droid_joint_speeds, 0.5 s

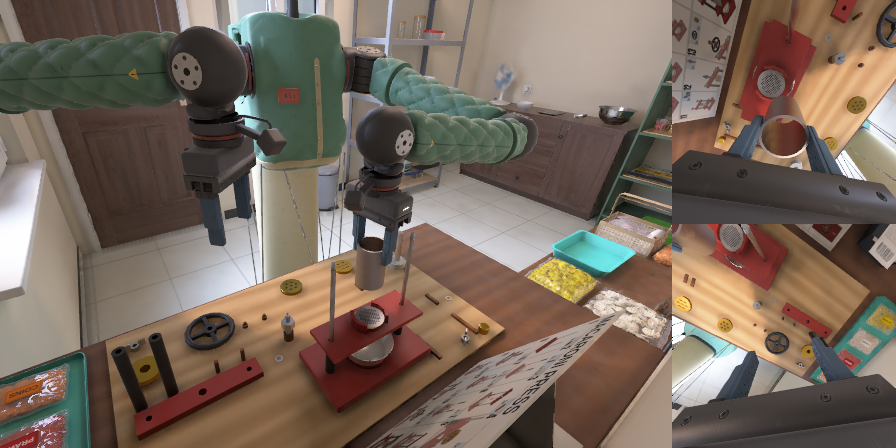R joints 93 55 -87 108 93 -94 -3, 750 -287 326, 0 1 -100, 84 -55 0, 72. L joints 77 22 -76 98 79 -99 7, 760 -51 233, -1 -1 -100, -92 -40 1, 55. Torso joints 726. Base. Camera 1212 -307 571, -81 33 -49, 36 93 3

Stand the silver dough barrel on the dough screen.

[-0.03, 0.37, 0.03, 0.05, -0.03, -0.02, 0.02, 0.34, -0.02, -0.10, -0.04, -0.23, -0.06, 0.07, -0.13, 0.59, 0.004, 0.000, 0.000, 0.000]
